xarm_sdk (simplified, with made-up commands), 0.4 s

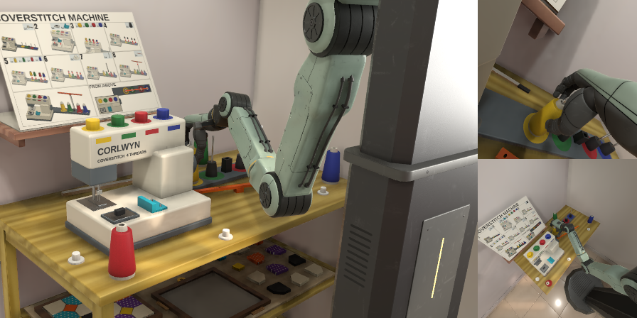R 721 -113 112, 31 -2 -95, 95 -4 31, 57, tips 19 18 149, 31 94 150, 8 94 150, -13 48 79. Base. Camera -598 759 615, 74 -60 -31, -61 -79 6
arm.set_servo_cartesian([721.5, -113.2, 112.1, 161.8, 0.2, 87.6])
arm.set_gripper_position(422)
arm.move_thumb(19.5, 17.9, 148.7)
arm.move_index(31.2, 94.0, 150.0)
arm.move_middle(8.2, 94.2, 149.7)
arm.move_ring(-13.5, 48.2, 79.4)
base.move(0.0, 0.0, 0.0)

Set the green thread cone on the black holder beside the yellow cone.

arm.set_servo_cartesian([721.7, -113.3, 137.2, 161.8, 0.2, 87.6])
arm.set_gripper_position(423)
arm.move_thumb(19.2, 18.0, 148.8)
arm.move_index(31.1, 94.3, 150.0)
arm.move_middle(8.2, 95.2, 149.7)
arm.move_ring(-13.5, 48.2, 79.8)
base.move(-0.2, 0.0, 0.0)
